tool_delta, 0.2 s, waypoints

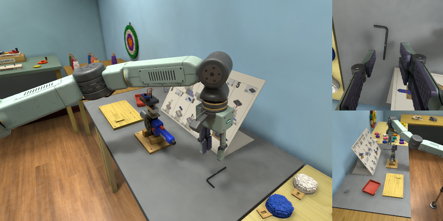R 138 370 411, 10 99 0, -65 7 76, 39. Base. Camera 476, 0 49 87, 100 0 0

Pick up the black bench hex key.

R488493532494508510500 B500500500
